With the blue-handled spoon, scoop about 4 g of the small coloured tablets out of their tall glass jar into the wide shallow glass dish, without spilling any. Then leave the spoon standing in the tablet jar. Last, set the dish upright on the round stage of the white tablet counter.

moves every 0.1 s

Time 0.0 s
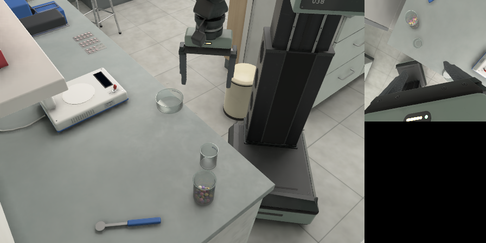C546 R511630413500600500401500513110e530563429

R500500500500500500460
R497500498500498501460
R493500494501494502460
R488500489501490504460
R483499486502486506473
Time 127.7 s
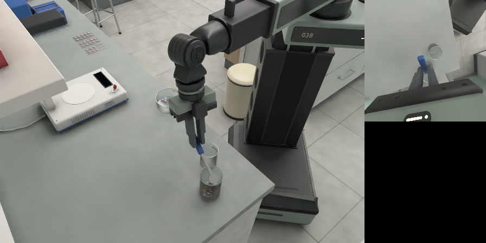C546 R504658382510598481588500547015e516592412

R498500499501496500500
R495501498502492501500
R492502496504488502500
R491502494505485503500
R491502493504483504500
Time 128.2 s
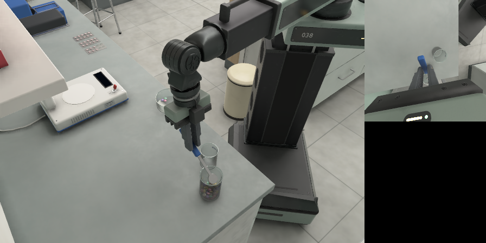C546 R501658381510599488579499562015e513592406

R492501492504483504500
R493501491504483504500
R494501491503483504500
R495501491502483504500
R496501490502483504500
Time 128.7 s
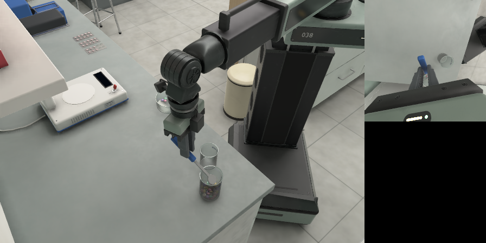C546 R498659376505600497554500584015e512592396

R497501489502482504500
R497500489502483504500
R499499489502483504500
R500499489501482504500
R500499489500483505500
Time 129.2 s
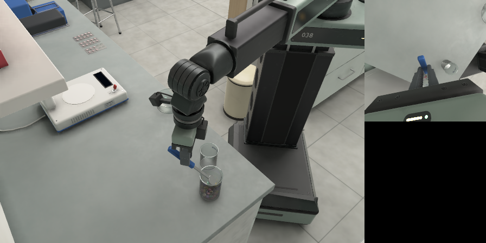C546 R497659369496600501519500598015e515592388

R501499490500483504500
R502499490500482504500
R502499490500482504500
R503499490500483504500
R503499490500483504500
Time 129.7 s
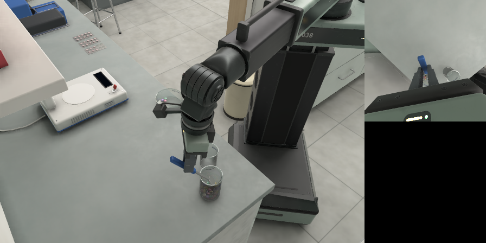C546 R498659364489599499486500599015e520592384

R504499491499483504500
R505499492498483504500
R506498493498482504500
R506498493498482504500
R506498493498483503500
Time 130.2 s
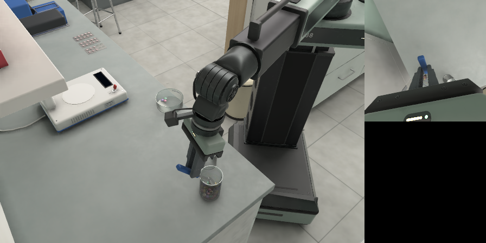C546 R501658359483598491454500589015e527592385

R507498493498482503500
R507498494498482503500
R507498495498483503500
R506498496497483503500
R507498497497483503500
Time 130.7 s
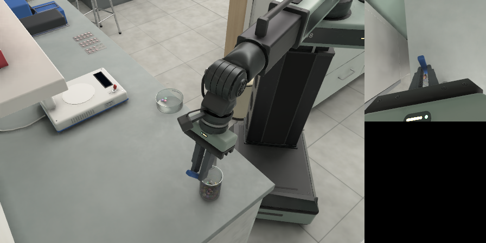C546 R505657356482596480427500568015e531592389

R508497497497483502500
R507497497497482502500
R507497498497482502500
R508498499497483501500
R508497499496483501500
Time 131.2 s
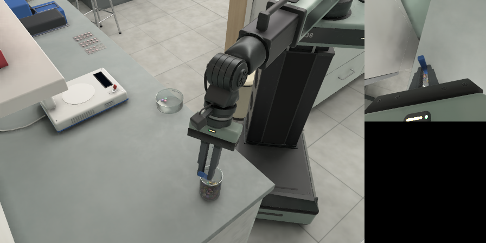C546 R509655355487594470408500540015e533592395

R508497500496482501500
R507497501496482501500
R507497501496482501500
R507497501496482501500
R507496502496483500500
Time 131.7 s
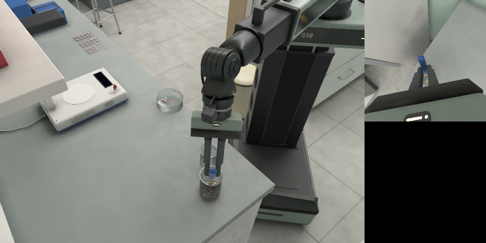C546 R513654356497592460400500506015e531592401

R506496502496483500500
R505496503496482500500
R505496503496482499500
R505496504496483498500
R505495504496482499500
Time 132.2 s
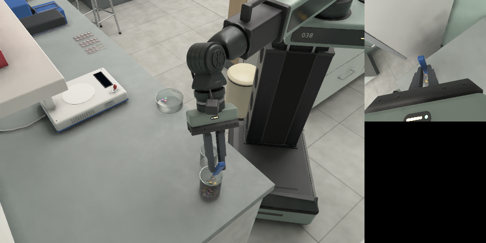C546 R516651357513588455404500473015e525592406

R505495504496482499500
R504495504497483498500
R504495504497483498500
R503494505496482498500
R502494505496482497500
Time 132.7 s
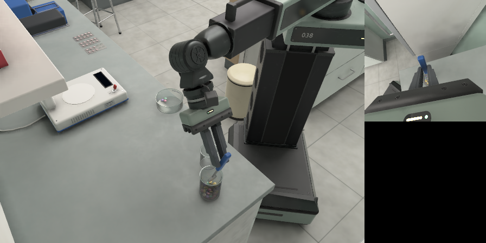C546 R518649360531584456418500442015e516592407

R502494505497482497500
R502494504497482497500
R501494504497483497500
R500494504498484497500
R500495503498486497500
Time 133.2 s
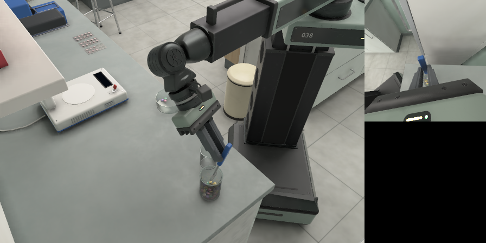C546 R518646362549580464441500419015e505592403

R500496502499490498500
R500498502500495499500
hold
hold
hold
R500502499
